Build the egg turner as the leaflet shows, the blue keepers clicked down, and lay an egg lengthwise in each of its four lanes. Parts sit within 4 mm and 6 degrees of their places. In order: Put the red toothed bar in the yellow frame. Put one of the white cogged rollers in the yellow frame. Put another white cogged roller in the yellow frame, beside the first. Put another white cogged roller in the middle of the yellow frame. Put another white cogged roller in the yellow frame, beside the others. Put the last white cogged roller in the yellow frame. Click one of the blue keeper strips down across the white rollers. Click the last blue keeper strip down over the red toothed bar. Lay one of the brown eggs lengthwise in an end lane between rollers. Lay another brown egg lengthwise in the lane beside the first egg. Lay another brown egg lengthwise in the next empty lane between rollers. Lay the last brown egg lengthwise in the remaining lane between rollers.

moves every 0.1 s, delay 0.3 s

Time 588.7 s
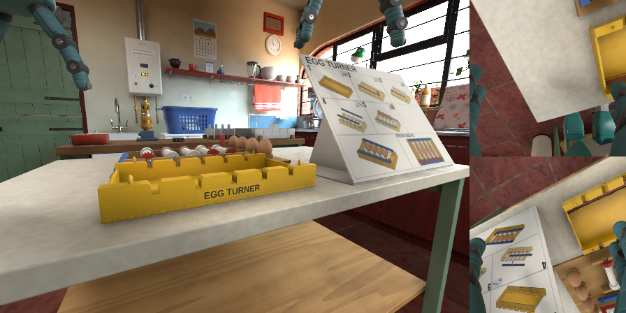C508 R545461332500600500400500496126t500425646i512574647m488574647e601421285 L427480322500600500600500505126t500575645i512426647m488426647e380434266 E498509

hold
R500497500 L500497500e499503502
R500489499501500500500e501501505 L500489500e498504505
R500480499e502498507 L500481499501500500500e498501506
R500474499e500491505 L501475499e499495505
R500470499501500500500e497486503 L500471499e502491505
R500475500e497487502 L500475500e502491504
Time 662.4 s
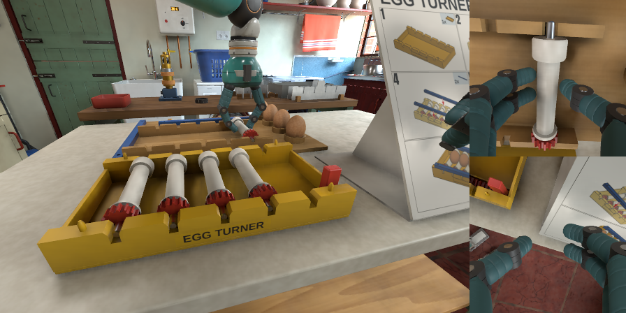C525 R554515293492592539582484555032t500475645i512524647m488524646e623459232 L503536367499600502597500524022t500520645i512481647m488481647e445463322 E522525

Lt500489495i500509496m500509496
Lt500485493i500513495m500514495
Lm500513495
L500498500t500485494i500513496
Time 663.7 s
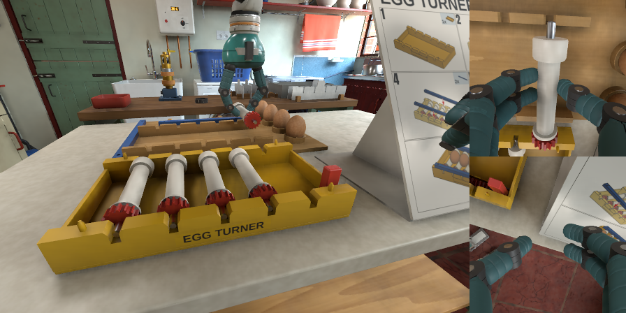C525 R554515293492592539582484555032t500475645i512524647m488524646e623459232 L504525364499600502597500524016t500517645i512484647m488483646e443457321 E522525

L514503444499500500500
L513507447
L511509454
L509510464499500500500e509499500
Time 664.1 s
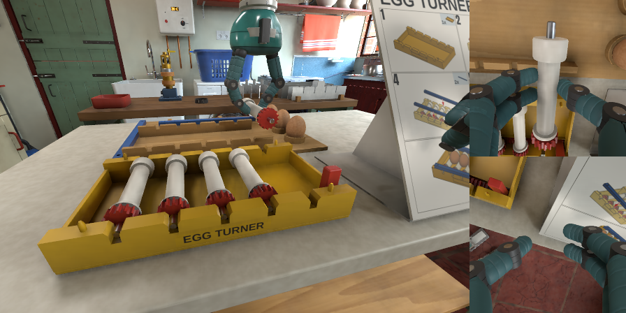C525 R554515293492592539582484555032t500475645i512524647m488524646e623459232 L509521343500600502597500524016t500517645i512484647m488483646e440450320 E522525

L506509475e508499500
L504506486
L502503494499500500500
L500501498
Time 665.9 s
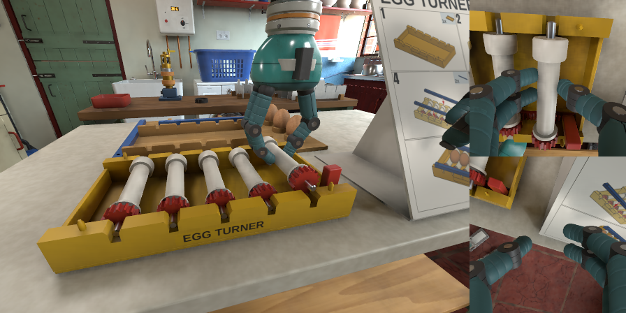C525 R554515293492592539582484555032t500475645i512524647m488524646e623459232 L516533317500600501597500524016t500517645i512484647m488484646e445453321 E522525

hold
hold
hold
Lt500492497i500506498m500506498
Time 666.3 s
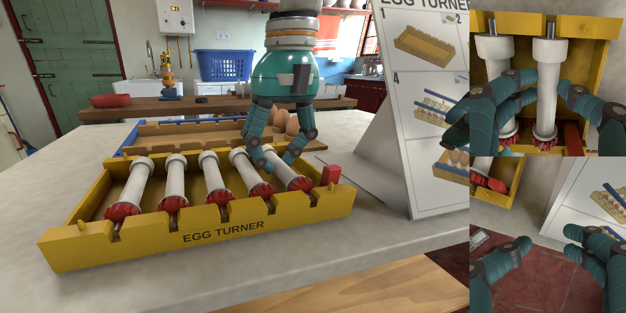C525 R554515293492592539582484555032t500475645i512524647m488524646e623459232 L516536317500600501597500524016t500517645i512484647m488484646e446455321 E522525

Lt500499500i500501500m500501500
Lt500501500i500498500m500498500
Lt500502500i500497500m500497500
Lt500503500i500496500m500496500
Lt500506500i500494500m500495500
hold
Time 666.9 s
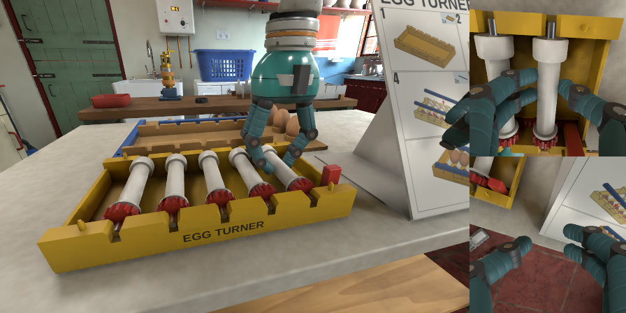C525 R554515293492592539582484555032t500475645i512524647m488524646e623459232 L516536317500600501597500524019t500519646i512482647m488482647e446455321 E522525

Li500497500
hold
hold
L500498500
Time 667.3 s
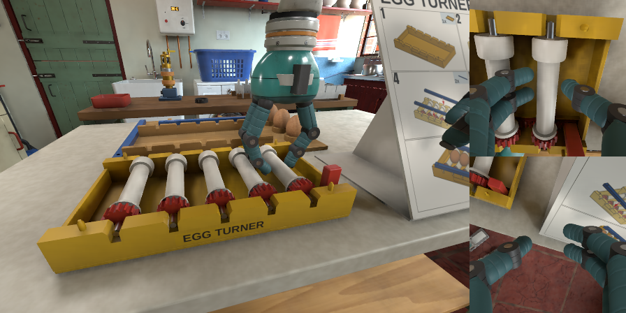C525 R554515293492592539582484555032t500475645i512524647m488524646e623459232 L516536317500600501597500524029t500524646i512477647m488477647e446455321 E522525

L500495500
L498488501
L494479504
L487473510
L476472516
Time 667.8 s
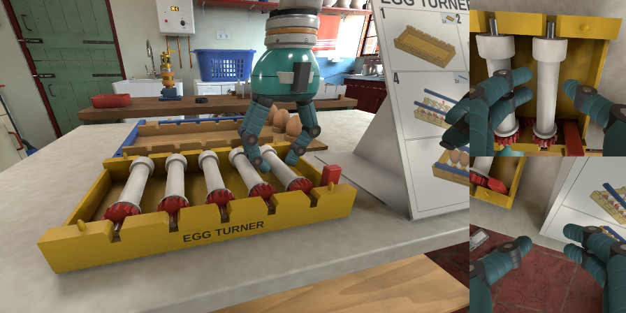C525 R554515293492592539582484555032t500475645i512524647m488524646e623459232 L516535317500600501597500524032t500525646i512476647m488476647e445455321 E522525

L465476523e463487494
L457484529e458490492
L452493533e458497491
L449498535e457500489
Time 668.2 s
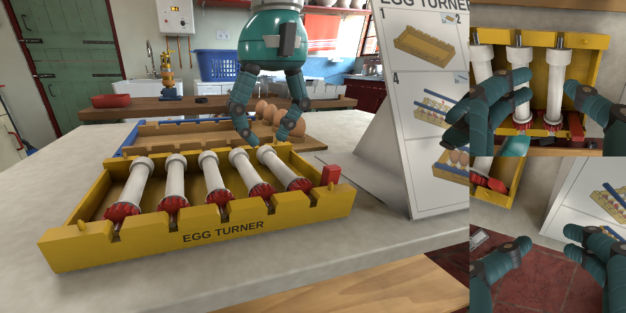C525 R554515293492592539582484555032t500475645i512524647m488524646e623459232 L510525321500600501597500524032t500525646i512476647m488476647e438449320 E522525

L449499535
L449501534499499500500
L449500535
L449500535
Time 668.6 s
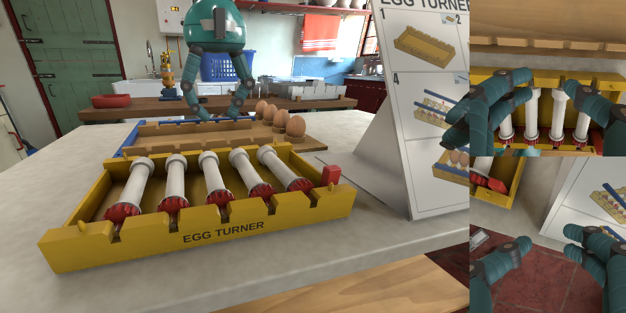C525 R554515293492592539582483555032t500475645i512524647m488524646e623459232 L490520335500600501597500524032t500525646i512476647m488476647e419447316 E522525

L450501535
L449501535500500500500e482501491
L452503533e488501493
L455508530
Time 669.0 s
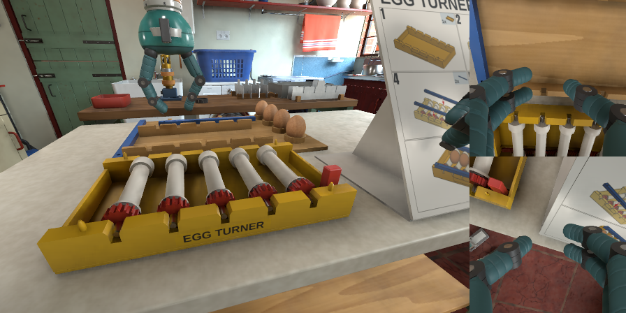C525 R554515293492592539582484555032t500475645i512524647m488524646e623459232 L467521350500600500597500525032t500525646i512476647m488476647e406449311 E522525

L462512525
L470512521
L480511515
L489507509
